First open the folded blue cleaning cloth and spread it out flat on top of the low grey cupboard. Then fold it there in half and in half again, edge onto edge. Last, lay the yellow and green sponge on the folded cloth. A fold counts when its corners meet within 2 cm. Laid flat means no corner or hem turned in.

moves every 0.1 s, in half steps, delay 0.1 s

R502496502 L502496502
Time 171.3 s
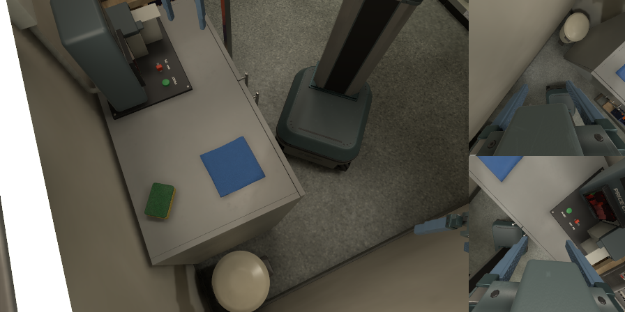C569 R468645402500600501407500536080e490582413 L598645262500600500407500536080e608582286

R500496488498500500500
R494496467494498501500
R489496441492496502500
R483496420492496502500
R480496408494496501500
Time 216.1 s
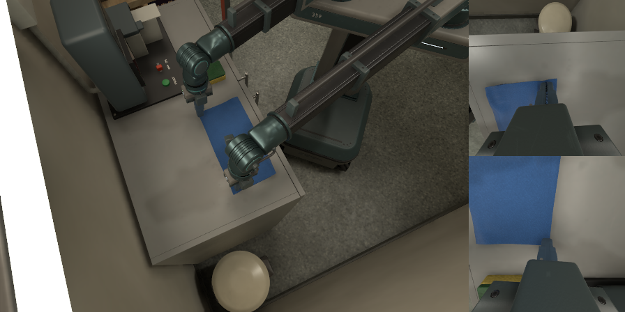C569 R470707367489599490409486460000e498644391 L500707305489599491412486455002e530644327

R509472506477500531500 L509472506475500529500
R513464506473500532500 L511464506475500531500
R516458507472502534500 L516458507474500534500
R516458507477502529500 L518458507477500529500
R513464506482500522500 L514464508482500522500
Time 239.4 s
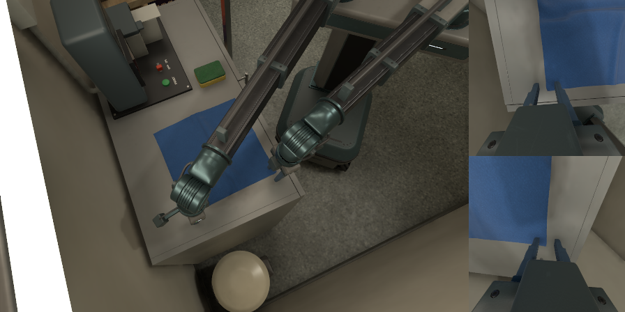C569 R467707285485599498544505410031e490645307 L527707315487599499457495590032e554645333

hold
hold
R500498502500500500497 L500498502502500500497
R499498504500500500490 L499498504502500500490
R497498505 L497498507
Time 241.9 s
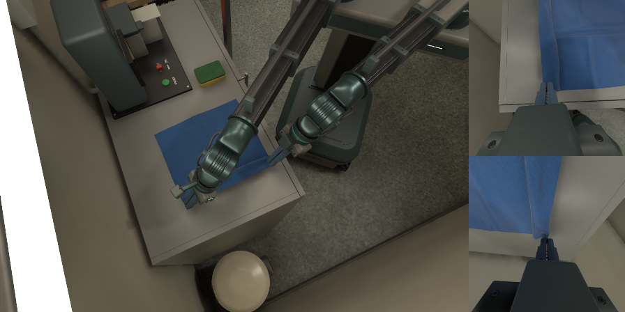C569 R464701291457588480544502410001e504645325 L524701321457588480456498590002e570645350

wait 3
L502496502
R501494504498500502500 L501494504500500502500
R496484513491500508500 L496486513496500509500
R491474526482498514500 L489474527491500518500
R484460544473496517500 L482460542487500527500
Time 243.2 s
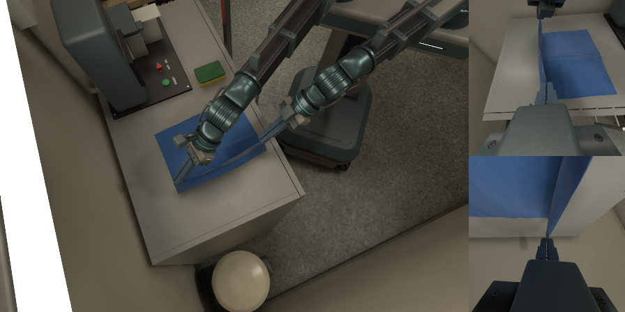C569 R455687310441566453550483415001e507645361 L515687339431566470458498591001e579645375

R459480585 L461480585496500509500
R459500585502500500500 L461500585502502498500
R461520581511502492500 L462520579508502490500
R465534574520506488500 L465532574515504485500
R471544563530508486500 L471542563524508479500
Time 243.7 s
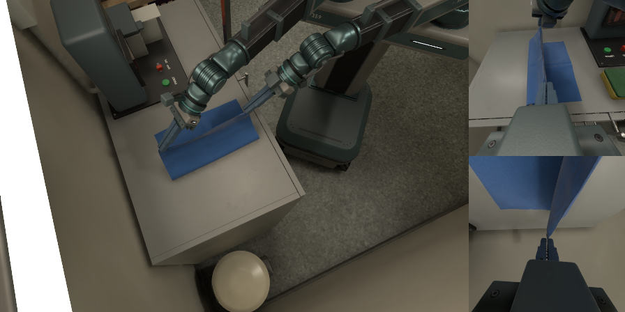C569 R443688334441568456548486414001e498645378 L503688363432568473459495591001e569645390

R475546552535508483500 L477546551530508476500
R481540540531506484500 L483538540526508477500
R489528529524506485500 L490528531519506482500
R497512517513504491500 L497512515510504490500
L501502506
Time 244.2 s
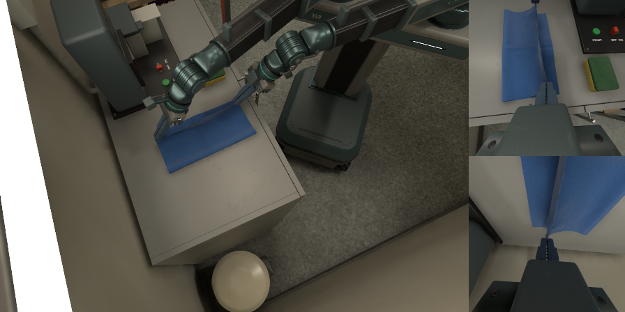C569 R438698343449583477543501410001e489645375 L498697372444582491462484591001e557645388

L504498501
L504498501500500500500
hold
L502496500
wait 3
R498508511504500491500 L500506512501500494500
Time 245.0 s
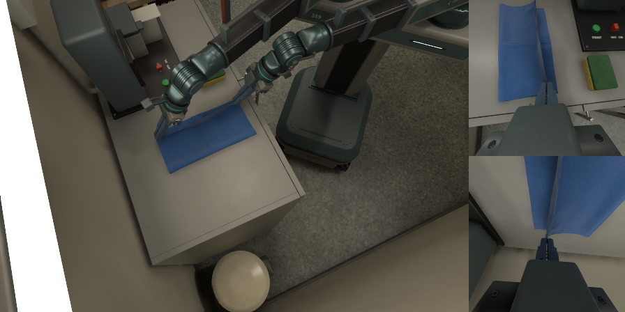C569 R439697344449583477543501410001e489645375 L498697372444583491462484591001e557645388

R494518520507500482510 L498514523501500485510
R492518522509500482507 L496514523501500485508
R494514520507500484519 L499510518502502487519
R498506511 L502504512
R501500506502500498524 L501500506500500498519
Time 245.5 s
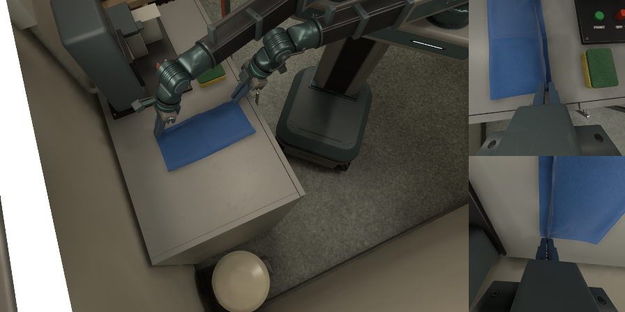C569 R436702348461590482543501410007e480645375 L497701377454588493461487591009e550645390

R503496506 L501496504
R499492506499500504514 L499494506501500504523
R498482509494502513500 L498486511500500510500
R498472511490502520500 L500478510497500517500
R504466501488500523500 L504474501496500519500
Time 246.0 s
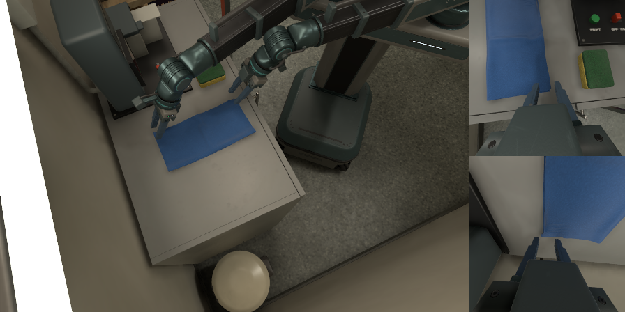C569 R436699350453586479542501409032e484645378 L497699379448585492462485591032e553645392

R508468490490500520500 L508474490498500519500
R506478491494500513500 L506482491
L503492495499500504500
R502496500
hold
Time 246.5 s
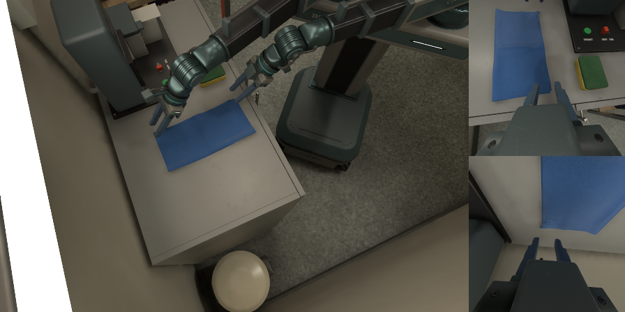C569 R436696348445580475542501409032e490645380 L497696377441580491463483591032e558645392

hold
hold
hold
R518496509502512502500 L505496495496510501500
R534496518505526503500 L510496486490520500500
R548494525507538505500 L516494479486530501500
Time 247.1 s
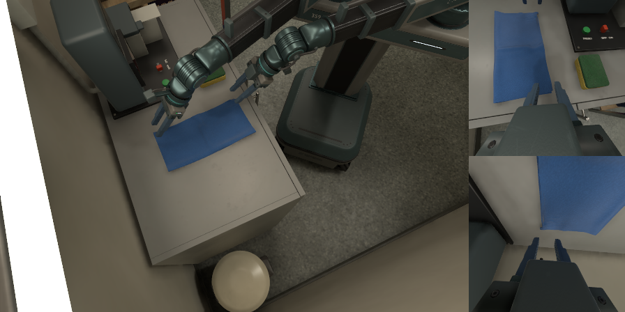C569 R440696350443580482534503406032e494645378 L498695375440580492470487594032e559645390

R557492532509546504500 L517494474482538501500
R564492535509550504500 L517494470480542500500
R564492537509552504500 L517496470480542500500
R562492537511554502500 L517494470480542502500
R564492537510554500500 L519494470480542502500
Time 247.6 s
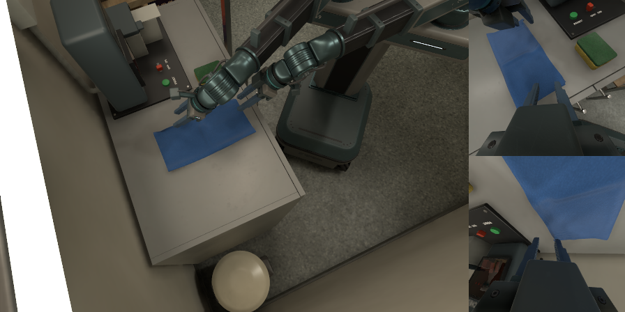C569 R456694359439578517487512401032e510645367 L502695367438579501508504600032e563645379

R568496536508552498500 L519496472478542502500
R572500535503552495500 L519500474478544500500
R576506536495552495500 L521506472477546496500
R582512535487552496500 L521510472478546494503
R586514536483552497500 L522512475478546492500
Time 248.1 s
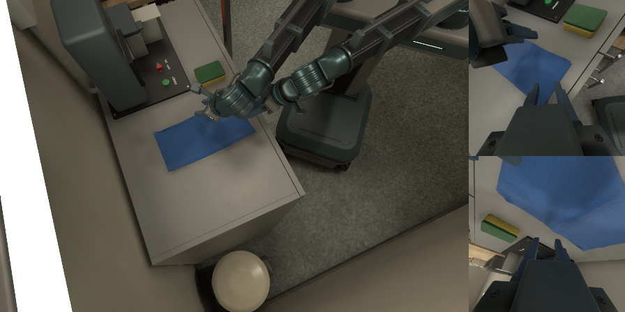C569 R476696368457580542442511419032e517645362 L507696359442581511548522585032e565645367

R586514534483550497500 L524512475476548492500
R584516533483550497500 L524512475476548492500
R579514532483548497500 L522512475480546494500
R566512528485540499500 L519508480484538493500
R551508521489530498500 L513506485487528496500
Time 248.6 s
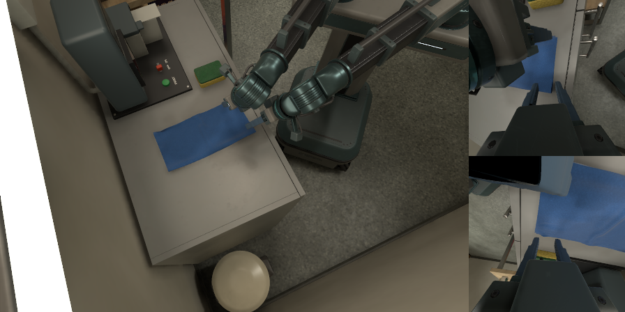C569 R498700377478588543412501453032e525645370 L513700352455587517580532550035e562645357

R529502511494516499500 L507502495491514498500
R509500502498506500500 L504500499498504498500
hold
R500498502
hold
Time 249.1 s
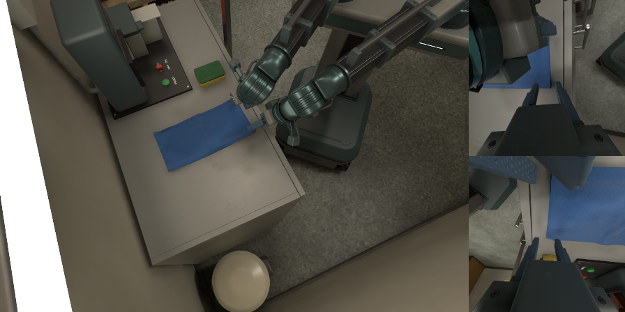C569 R500701378481588543410501457032e526645372 L513701351456588517583532546035e561645356

hold
R500502502496500499500 L500502502503502493500
R501508504489500496500 L501508504507504484500
R499514506482500493500 L501514506508504476500
R500518508478498492500 L501518506502504469500
R499518506472498491500 L501518506494502469500
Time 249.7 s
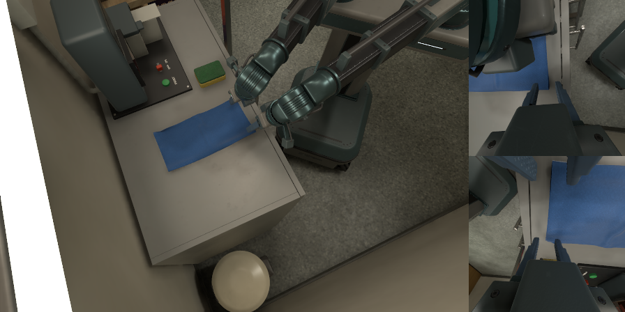C569 R500704379485594532410500457032e524645379 L513704352472594522588516545035e552645353

R501516504468500490500 L503516504485500472500
R501512504466500490500 L503512504475500478500
R502508502466498492500 L502508502470498483500
R502502502470498494500 L502504502475498486500
R500502500477500496500 L502502500482500489500
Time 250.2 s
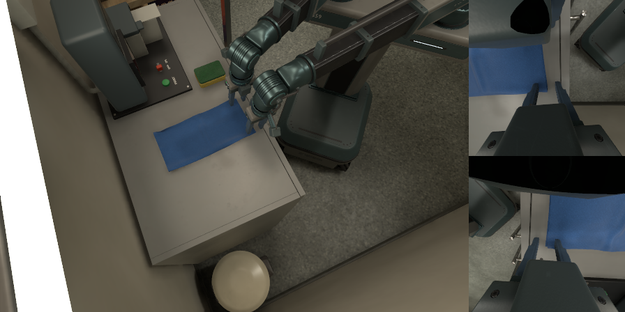C569 R500707379493600502410494456032e522645396 L513707353492600501590507543034e541645364

R500500498487500498500 L502502500491500496500
L502500500
R500500498500500502503
R500500498500500502503
R500500498498500502503
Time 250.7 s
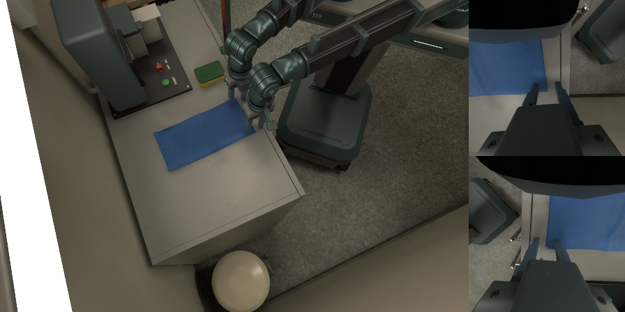C569 R500708379495600497410494457034e521645398 L513708353495600497590506543034e539645366

R500500498498500502503
hold
hold
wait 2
R500500498498500502496 L500500498498500502496
R498500498498500502489 L498500498498500502489
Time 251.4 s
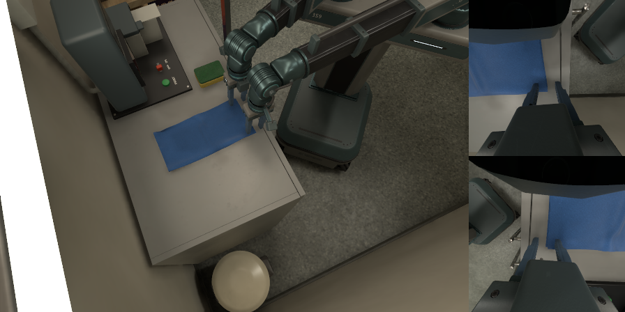C569 R500708380495600497410494457030e521645398 L513708353495600497590506543034e539645366

R491500496 L495500497
R489500494498500502492 L489500494499500504485
R486500492 L486500492
R486500492500500502492 L489500494500500502493
R484500493 L489500494
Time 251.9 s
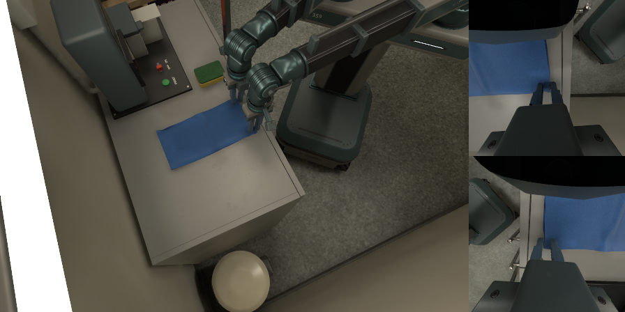C569 R499708379494600496410493457009e520645398 L512708352494600496590507543009e538645366

R489500496 L491500494
R489500494 L491500494
R489500494 L491500494
R489500496
R491500498500500502500 L495500497501500504500
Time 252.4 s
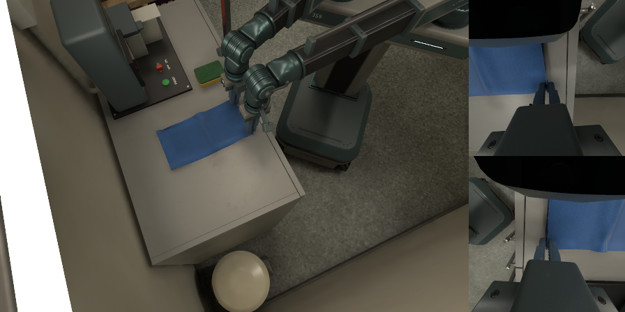C569 R497708378494600497410493457006e518645397 L510708351494600497590507543007e536645365

R491498498500500510500 L495498497500500510500
R494496499499500516500 L495496497499500516500
R494490499499500525500 L497490496499500525495
R493484497498500531495 L495484495498500531500
R495476497497500535500 L493476495497500535500
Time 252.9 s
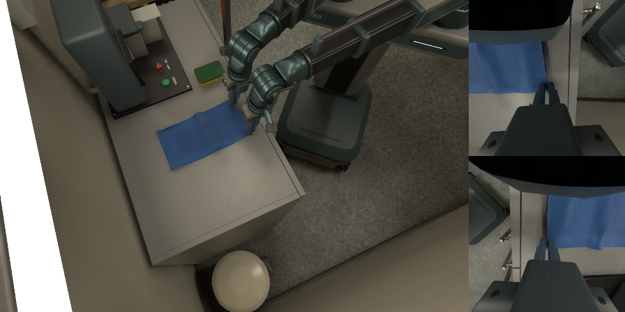C569 R495707377479598495412479457005e527645399 L509707351480598496588520543006e546645366

R495470497495500536500 L493468497495500538500
R495468497494500534500 L495466497495500536500
R495470497497500527500 L495470497495500527500
R498482498499500515500 L498480498497500515500
R498492500499500504500 L500490500499500506500
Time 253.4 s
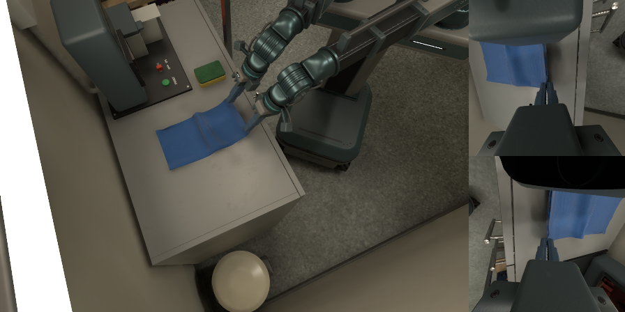C569 R494700376452588492422454458002e539645401 L507700350452588492578546541002e559645368

hold
hold
hold
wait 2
R493488495506502511500 L491488496506502509500
R482478489514506520500 L478478492514506520500
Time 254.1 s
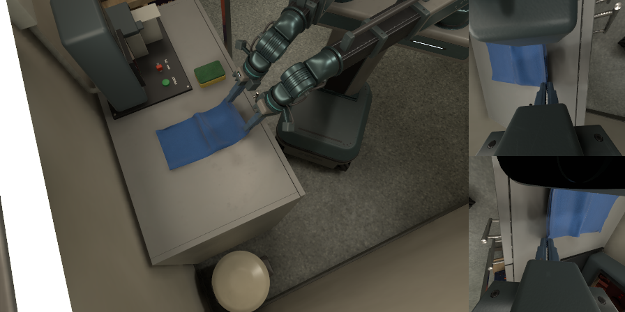C569 R493700376451587493422453458002e539645400 L507700350451587493578547542002e559645366

R470470483525508526500 L467468486525508526500
R459462479532510528500 L458460482534510528500
R452456475536512526500 L451456477539514525500
R448452473533512524500 L446452476540514519500
R439452469525508522500 L437454471541514514500
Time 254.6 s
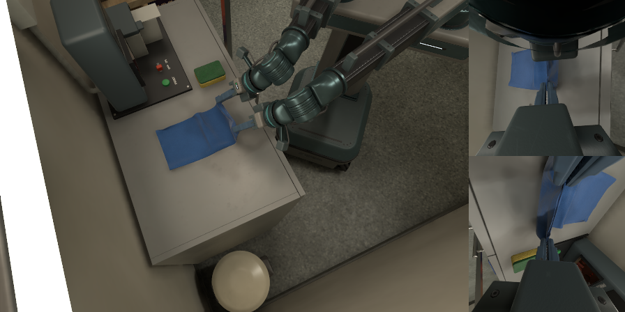C569 R481690370432570522430448451002e536645377 L494690344434570525571549550002e555645344

R428456467516504521500 L428456467538514509500
R422470464509502515500 L421470462529512503500
R417488463501500506500 L419488461516508497500
R417510463497500494500 L419508461500502492500
R422526464493500483500 L421528462487498486500
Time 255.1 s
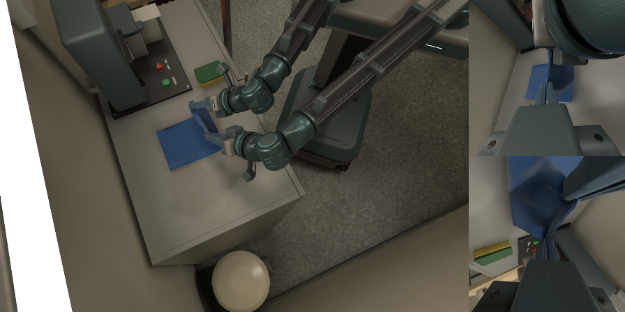C569 R462685360427562528434446448002e519645362 L474684334436562545575539553002e531645321

R433540468489500474500 L432542466472494483500
R444544474486498470500 L446546472464490482500
R460538481488498472500 L462538481466492484500
R473528487492500479500 L475528486475494486500
R488512492494500489500 L487514494486496492500
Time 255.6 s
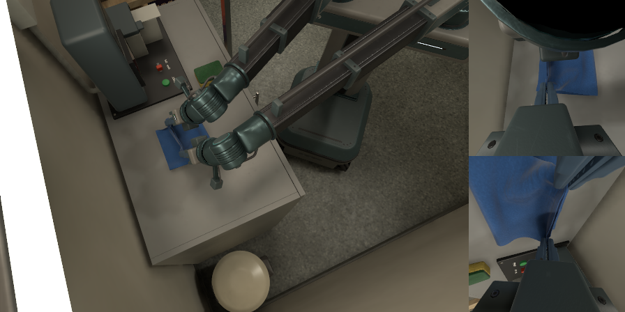C569 R446696353444580522422458453002e496645358 L458696327445580524579540547002e513645327

L498500498495498497500
hold
R502496502
L502496502
hold
hold
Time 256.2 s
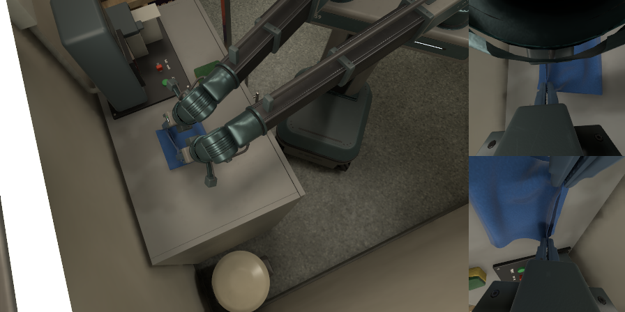C569 R445697352446582520421460453002e495645358 L457697326447582520579540547002e512645327

L502496502
R498500498499500496500 L498500500496500499500
R489504498497502493500 L489504494487498496500
R481508498494502491510 L480508492480498494510
R479510496494502489505 L478510490478498492505
R483508495496502491514 L482508491482498493514
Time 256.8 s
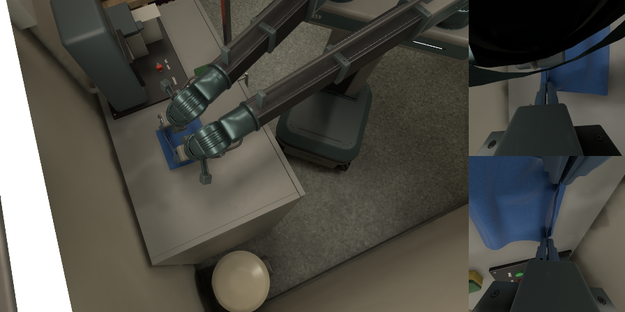C569 R440700351453587517417464456012e488645358 L452700324451587508581542542012e506645332

R491502498497502494500 L491502496489498496500
R500498498498500498511 L500498498496500499511
R502494500500500500500 L502494500
R500494500498500502511 L500494500500500502505
R495492497497498505500 L496492499501498504500
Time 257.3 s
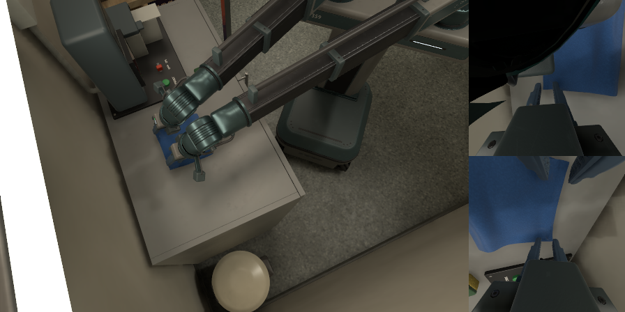C569 R439700350454587516417465457028e485645358 L451700323452587505581542541028e504645333

R491486496492496510504 L489486496502498508504
R485480495487494517500 L484480493503498514500
R489474498488492521500 L489474494503498518500
R498470500494492522500 L498472498504496520500
R504476501499494516500 L504476501503496514500
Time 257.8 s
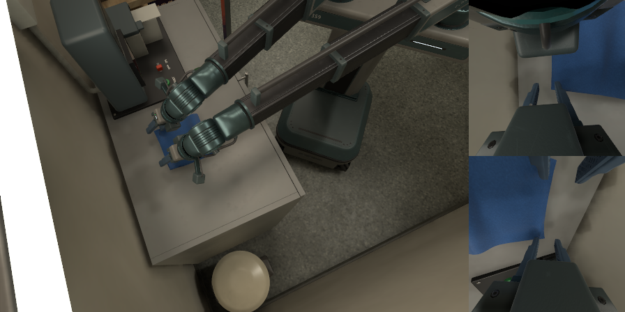C569 R436696350441581507426450456032e491645363 L448696322441581506574551544032e507645332

R504486501
L500492502500500502500
hold
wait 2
R502494502
R502490502 L502490502
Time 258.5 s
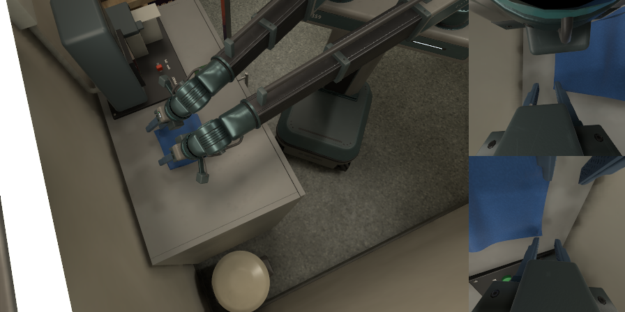C569 R436695350439579506428448455032e492645364 L448695322439579506572553545032e508645332

R502486502 L502486502
hold
hold
hold
hold
R502496500498502500497 L504494501
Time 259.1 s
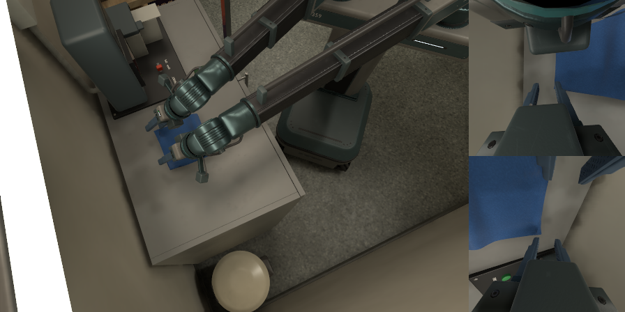C569 R436694350439579506428448455032e492644364 L448694322439579506572553545032e508644332

R504498499490506500500 L514494497
R506500499477512498500 L525494493500500502500
R510504500466520494500 L535492493
R510504500460526491490 L543492492500500502500
R510504498457528490500 L549492489500500502500
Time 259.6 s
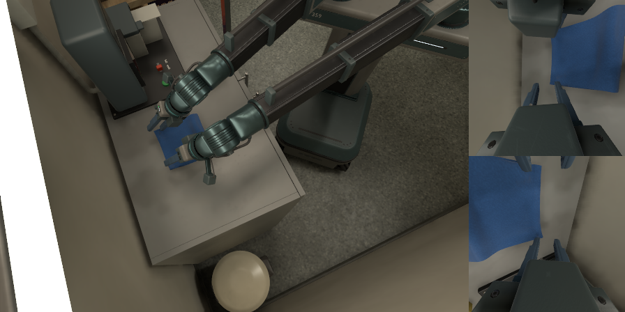C569 R438695349442581496421443479019e492644369 L455693320438578506572553545032e515644331

R510506498459530486495 L551492488500500502500
R510506498460532481500 L549494489500500502500
R510506498462532481495 L548494487500500502500
R512506498463532479500 L551492488
R512506498467534476500 L551492488500500502500
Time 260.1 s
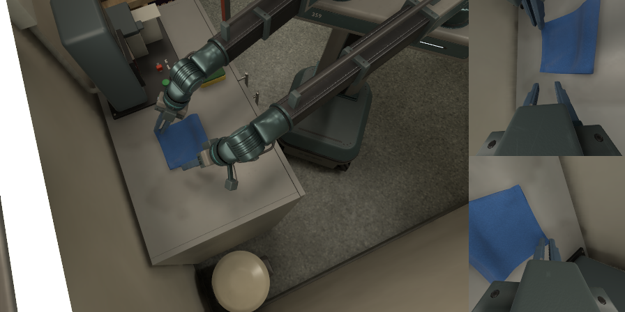C569 R440698348453586481413457524007e489644377 L468693317436577507571554545032e529644328

R510506500470534473500 L553492488500500502500
R510506498472534473492 L555494487498500502500
R508506498481528475500 L564494484494498503500
R506506501490520478500 L575494479490496502500
R506506499497510484500 L589496477484494501500
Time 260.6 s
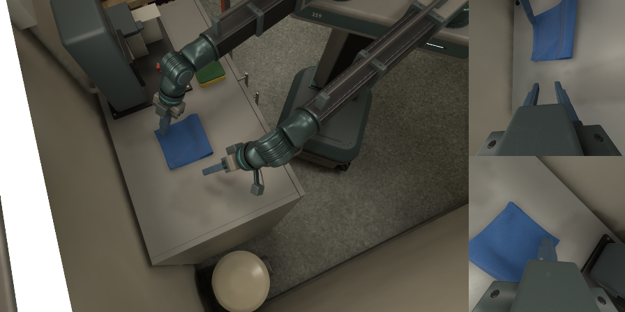C569 R442701348468591474418487556000e482644380 L487692311435576501568558544032e545644327

R504506501504504487500 L599496473480492500500
R502506502506500489500 L605496472477492498500
R502506502508500490500 L604496470477492496500
R502508500510500488500 L602496470478492494500
R502508500511500486500 L596496471480492494500
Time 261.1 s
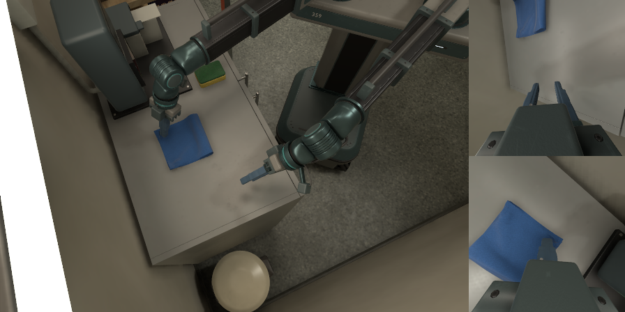C569 R442704348478596481417493556000e476644376 L515692303438576481567565536032e569644333

R500512502519500482500 L577496479483492495500
R502512502524500477500 L552496486489494496500
R502508500524500477500 L527498493
R502502500521500482500 L512498498498500498500
R500498502512500489500 L504496501
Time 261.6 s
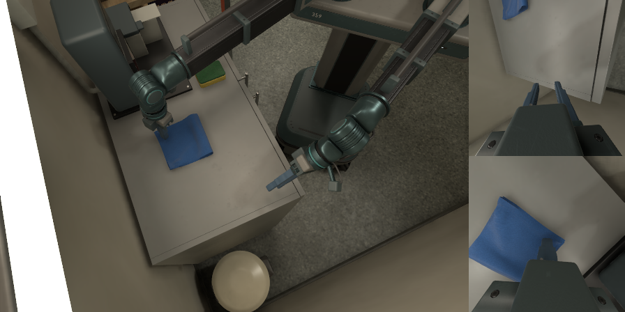C569 R442707348496600500416497555000e464644364 L524692300440576473568565533032e579644336

R497496505505500495510
R495496505502500498507
R495496505500500500512
R495496505
R495496507500500502511
